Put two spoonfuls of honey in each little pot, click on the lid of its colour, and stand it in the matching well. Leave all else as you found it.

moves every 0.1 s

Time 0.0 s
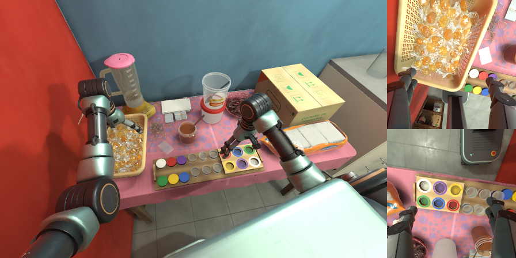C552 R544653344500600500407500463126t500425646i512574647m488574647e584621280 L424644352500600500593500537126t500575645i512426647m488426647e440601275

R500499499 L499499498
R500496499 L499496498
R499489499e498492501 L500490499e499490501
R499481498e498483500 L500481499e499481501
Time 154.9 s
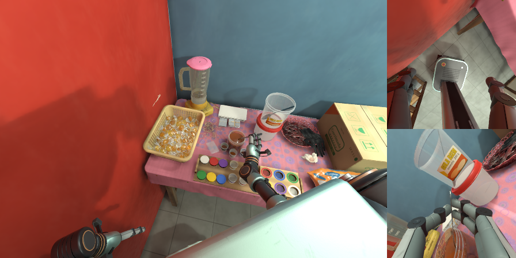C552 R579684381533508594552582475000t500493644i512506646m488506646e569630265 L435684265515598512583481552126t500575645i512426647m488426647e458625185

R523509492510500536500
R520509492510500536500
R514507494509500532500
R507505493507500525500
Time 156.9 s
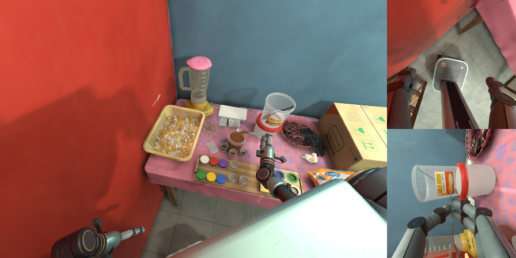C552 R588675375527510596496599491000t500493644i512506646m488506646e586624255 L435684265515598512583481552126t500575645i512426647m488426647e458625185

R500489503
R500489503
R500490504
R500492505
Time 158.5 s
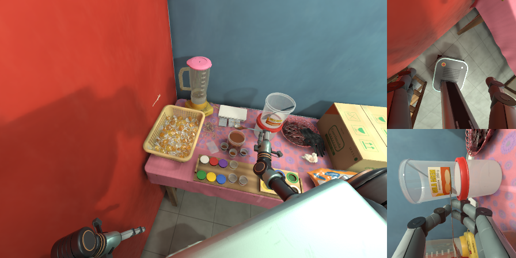C552 R587679383527510596496599491000t500493644i512506646m488506646e581626263 L435684265515598512583481552126t500575645i512426647m488426647e458625185

R499508500
R499509499
R500509498
R500509498
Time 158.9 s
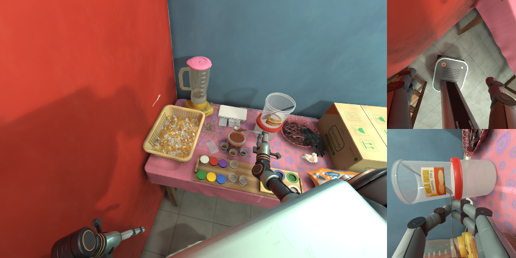C552 R587683383527510596496599491000t500493644i512506646m488506646e578627265 L435684265515598512583481552126t500575645i512426647m488426647e458625185

R500509498
R499508497
R500508496
R505506488
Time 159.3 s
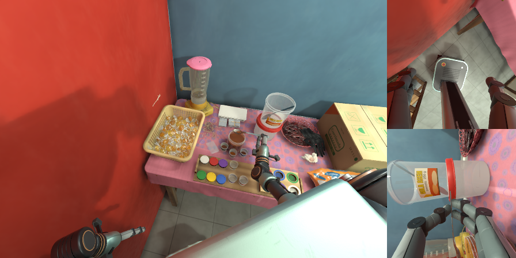C552 R588687382527510596496599491000t500493644i512506646m488506646e576627267 L435684265515598512583481552126t500575645i512426647m488426647e458625185

R512504477
R521504462
R527504451
R523503457
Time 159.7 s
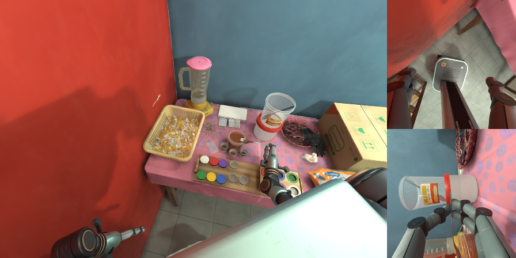C552 R596689366527511596496599490000t500493644i512506646m488506646e582626257 L435684265515598512583481552126t500575645i512426647m488426647e458625185

R514501473
R504494491499500493500
R499487498496500484500
R494480501493500475500
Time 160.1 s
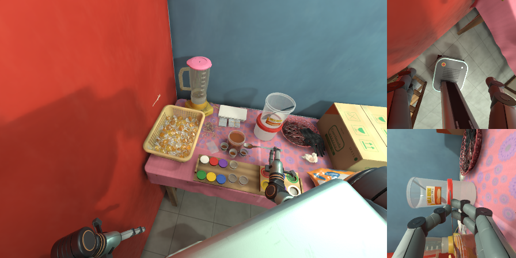C552 R598686362528510595510599487000t500493644i512506646m488506646e587623251 L435684265515598512583481552126t500575645i512426647m488426647e458625185

R490476502492500470500
R485473504491500466500
R480474505490500464500
R474476506490500463500
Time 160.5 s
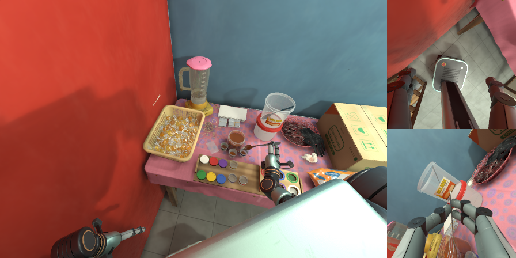C552 R592676364533508594555580474000t500493644i512506646m488506646e588622248 L435684265515598512583481552126t500575645i512426647m488426647e458625185

R469478508490500463500
R466480509490500464500
R469485509492500469500
R475490506494500477500
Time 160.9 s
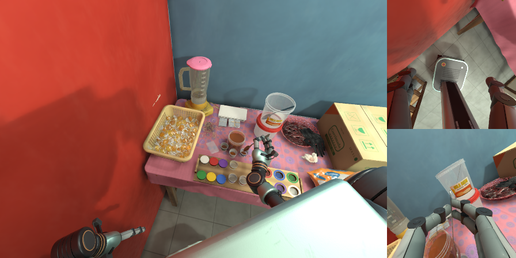C552 R579669367536504593584542466000t500493644i512506646m488506645e580626247 L435684265515598512583481552126t500575645i512426647m488426647e458625185

R482490504496500485500
R490490502498499491500
R493490502498499493500
R493491501498500493500
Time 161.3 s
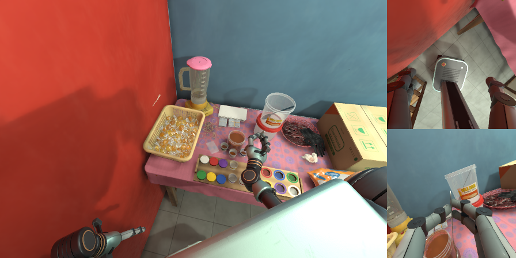C552 R574665369536503593589528465000t500493644i512506646m488506645e577627247 L435684265515598512583481552126t500575645i512426647m488426647e458625185

R492491501498500494500
R491491502499500494500
R491491502499500494500
R491490502498500493500
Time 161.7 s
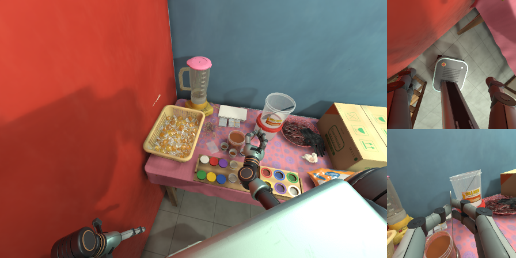C552 R571662370537502593591519464000t500493644i512506646m488506645e575628247 L435684265515598512583481552126t500575645i512426647m488426647e458625185

R492491501498500493500
R493492501499500494500
R496495500
hold
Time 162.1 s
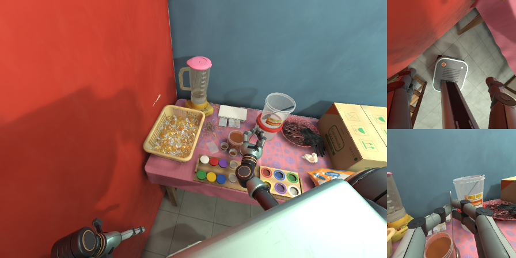C552 R568659370537501593592512463000t500493644i512506646m488506645e573629247 L435684265515598512583481552126t500575645i512426647m488426647e458625185

R500499499
hold
hold
hold
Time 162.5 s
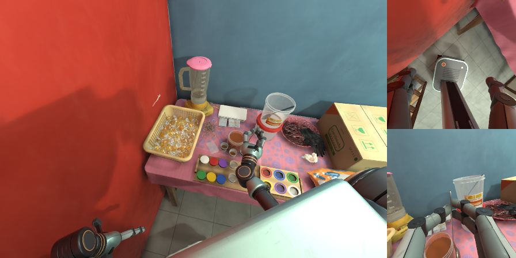C552 R568659370537501593592513463000t500493644i512506646m488506645e573629247 L435684265515598512583481552126t500575645i512426647m488426647e458625185

hold
hold
R500499500499500500500
hold
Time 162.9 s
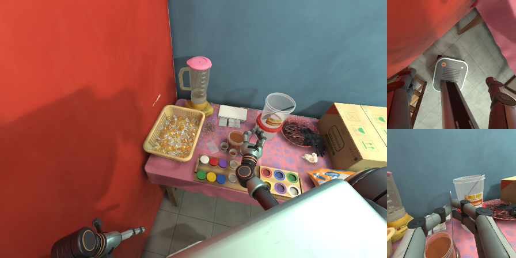C552 R569659370537501593592512463000t500493644i512506646m488506645e573629247 L435684265515598512583481552126t500575645i512426647m488426647e458625185

hold
hold
hold
hold
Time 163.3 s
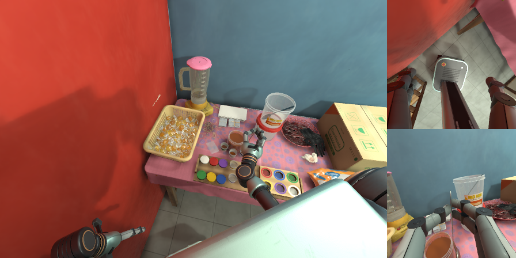C552 R569659370537502593592512463000t500493644i512506646m488506645e573628247 L435684265515598512583481552126t500575645i512426647m488426647e458625185

hold
hold
hold
R504496497501500503500
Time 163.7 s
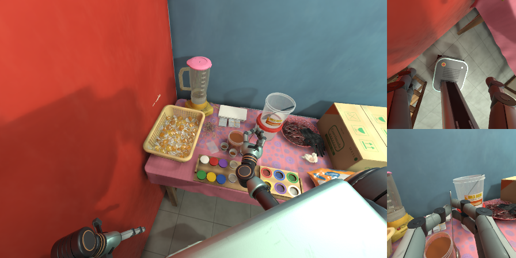C552 R569659370537502593592512463000t500493644i512506646m488506645e573628247 L435684265515598512583481552126t500575645i512426647m488426647e458625185

R510494496503500508500
R519496494505500515500
R528501491506500522500
R535508489508500529500
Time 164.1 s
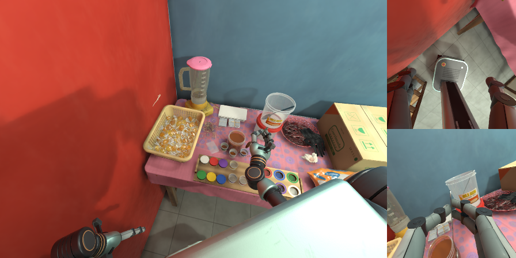C552 R578659368536504593586538465000t500493644i512506646m488506645e582625246 L435684265515598512583481552126t500575645i512426647m488426647e458625185

R537514489510500532500
R536521489510500534500
R533524490510500535500
R529527491510500535500
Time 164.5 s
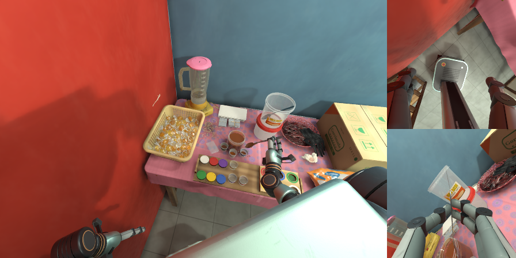C552 R592668364532507594557578474000t500493644i512506646m488506645e592620246 L435684265515598512583481552126t500575645i512426647m488426647e458625185

R524530492509500533500
R518531494509501533500
R513530496508501531500
R508529497508500529500
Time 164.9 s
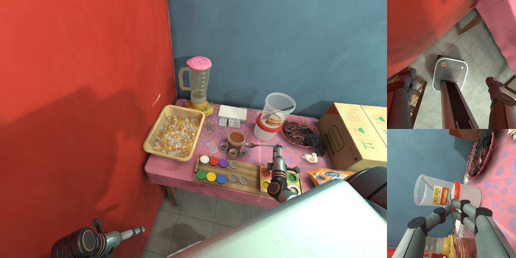C552 R600682361529510595516598485000t500493644i512506646m488506645e591621249 L435684265515598512583481552126t500575645i512426647m488426647e458625185

R505526498507500525500
R502520498506500521500
R499513500504500515500
R485506518502500508500
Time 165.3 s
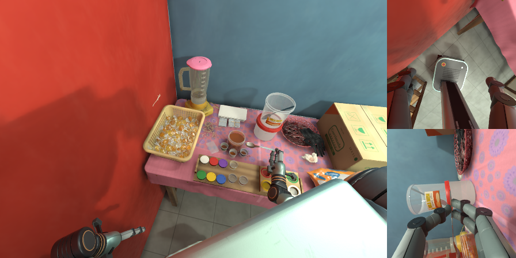C552 R600690362526509596490599493000t500493644i512506646m488506645e586624253 L435684265515598512583481552126t500575645i512426647m488426647e458625185

R469500540500501501500
R465489545497501491500
R472480534494500481500
R485483517494499483500
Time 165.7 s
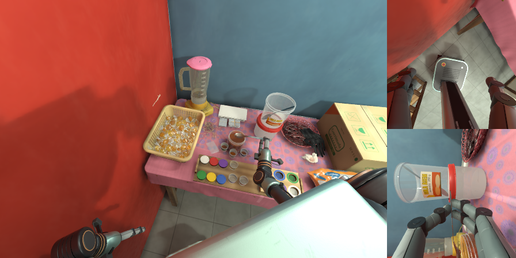C552 R588685377528510595506599488000t500493644i512506646m488506645e579627261 L435684265515598512583481552126t500575645i512426647m488426647e459625184

R494490505
R500497499500500498500
hold
hold
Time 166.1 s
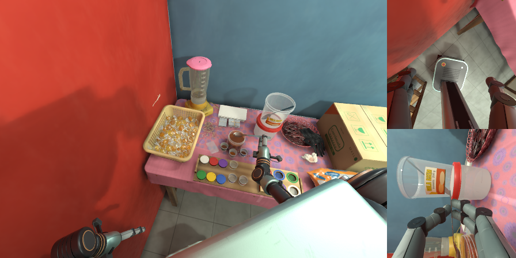C552 R587684379528510595510599487000t500493644i512506646m488506645e578627263 L435684265515598512583481552126t500575645i512426647m488426647e458625185

hold
hold
hold
hold
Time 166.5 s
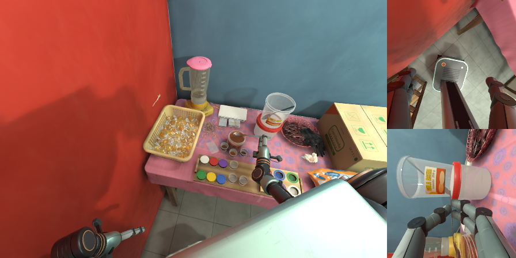C552 R587684379528510595510599487000t500493644i512506646m488506645e578627262 L435684265515598512583481552126t500575645i512426647m488426647e458625185

R499498499499500498500
R493492501496500486500
R486486503492500472500
R481490504491500468500
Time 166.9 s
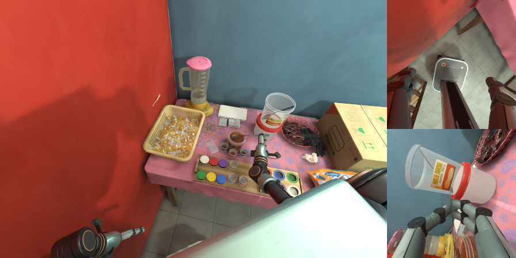C552 R584681380531509595535591480000t500493644i512506646m488506645e577627262 L435684265515598512583481552126t500575645i512426647m488426647e458625185

R480501504492500470500
R482506504494500475500
R484506504495500481500
R490503502497500490500
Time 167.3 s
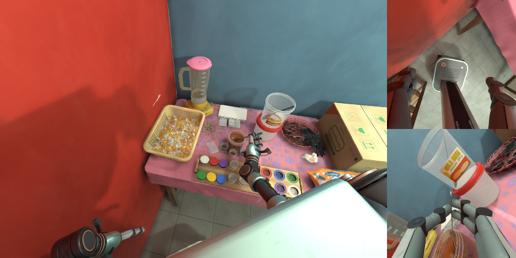C552 R577683381534507594562574472000t500493644i512506646m488506645e570630265 L435684265515598512583481552126t500575645i512426647m488426647e458625185

R495502500499500498500
R503503498502500507500
R510503496505500516500
R517505495507500525500
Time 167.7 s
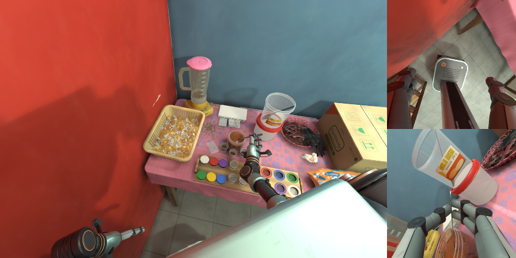C552 R579685381533508594551583475000t500493644i512506646m488506645e570630265 L435684265515598512583481552126t500575645i512426647m488426647e458625185

R521507493509500533500
R519507493510500534500
R513506494509500532500
R507505493507500525500
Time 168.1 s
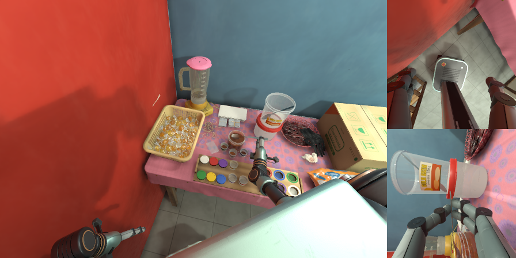C552 R585688379528510595508599487000t500493644i512506646m488506645e574628265 L435684265515598512583481552126t500575645i512426647m488426647e458625185

R504504491505500517500
R502499491503500509500
R501494493
R500490495
